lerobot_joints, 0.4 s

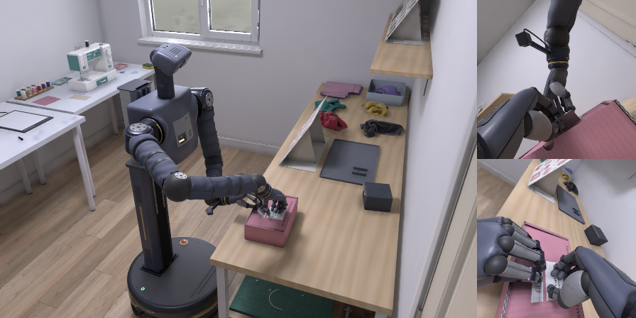R joints 84 34 -103 92 96 -37 -18, 540 -40 90, 1 2 -100, 33 94 3, 15, tips 16 31 123, 21 60 124, 4 62 124, -13 64 122, -27 67 109. L joints 9 3 -63 93 -93 -69 90, 491 -43 97, 91 9 -40, -40 -4 -91, 0, tips 14 -39 124, 21 -52 125, 4 -52 126, -12 -51 122, -28 -50 110. Torso joints 660. Base. Camera 996 -1277 1085, -38 78 -50, 90 43 -1
{"right_j1.pos": 83.9, "right_j2.pos": 34.1, "right_j3.pos": -102.5, "right_j4.pos": 92.4, "right_j5.pos": 95.5, "right_j6.pos": -37.1, "right_j7.pos": -18.2, "right_grip.pos": 16, "right_thumb_x.pos": 15.6, "right_thumb_y.pos": 30.6, "right_thumb_z.pos": 123.0, "right_index_x.pos": 20.8, "right_index_y.pos": 59.8, "right_index_z.pos": 124.0, "right_middle_x.pos": 4.0, "right_middle_y.pos": 61.8, "right_middle_z.pos": 124.2, "right_ring_x.pos": -12.8, "right_ring_y.pos": 64.4, "right_ring_z.pos": 121.8, "right_little_x.pos": -27.5, "right_little_y.pos": 66.7, "right_little_z.pos": 109.2, "left_j1.pos": 8.9, "left_j2.pos": 3.3, "left_j3.pos": -62.9, "left_j4.pos": 93.3, "left_j5.pos": -92.8, "left_j6.pos": -68.9, "left_j7.pos": 90.4, "left_grip.pos": 0, "left_thumb_x.pos": 14.5, "left_thumb_y.pos": -39.2, "left_thumb_z.pos": 124.5, "left_index_x.pos": 21.3, "left_index_y.pos": -52.2, "left_index_z.pos": 124.7, "left_middle_x.pos": 3.7, "left_middle_y.pos": -51.9, "left_middle_z.pos": 125.7, "left_ring_x.pos": -12.3, "left_ring_y.pos": -51.3, "left_ring_z.pos": 122.0, "left_little_x.pos": -27.9, "left_little_y.pos": -50.2, "left_little_z.pos": 109.5, "t1.pos": 660.3, "forward.pos": 0.0, "left.pos": 0.0, "turn_left.pos": 0.0}

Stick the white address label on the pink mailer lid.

{"right_j1.pos": 82.2, "right_j2.pos": 33.8, "right_j3.pos": -102.7, "right_j4.pos": 91.4, "right_j5.pos": 95.6, "right_j6.pos": -35.7, "right_j7.pos": -19.6, "right_grip.pos": 5, "right_thumb_x.pos": 16.0, "right_thumb_y.pos": 39.5, "right_thumb_z.pos": 121.7, "right_index_x.pos": 20.8, "right_index_y.pos": 58.7, "right_index_z.pos": 124.3, "right_middle_x.pos": 4.0, "right_middle_y.pos": 61.4, "right_middle_z.pos": 124.1, "right_ring_x.pos": -12.8, "right_ring_y.pos": 64.5, "right_ring_z.pos": 121.8, "right_little_x.pos": -27.5, "right_little_y.pos": 66.8, "right_little_z.pos": 109.2, "left_j1.pos": 9.0, "left_j2.pos": 3.1, "left_j3.pos": -62.6, "left_j4.pos": 94.2, "left_j5.pos": -92.3, "left_j6.pos": -68.6, "left_j7.pos": 89.2, "left_grip.pos": 7, "left_thumb_x.pos": 14.3, "left_thumb_y.pos": -34.2, "left_thumb_z.pos": 124.1, "left_index_x.pos": 21.2, "left_index_y.pos": -57.9, "left_index_z.pos": 124.5, "left_middle_x.pos": 3.7, "left_middle_y.pos": -57.9, "left_middle_z.pos": 125.6, "left_ring_x.pos": -12.4, "left_ring_y.pos": -57.2, "left_ring_z.pos": 121.8, "left_little_x.pos": -27.9, "left_little_y.pos": -56.2, "left_little_z.pos": 109.5, "t1.pos": 659.4, "forward.pos": 0.0, "left.pos": 0.0, "turn_left.pos": 0.0}
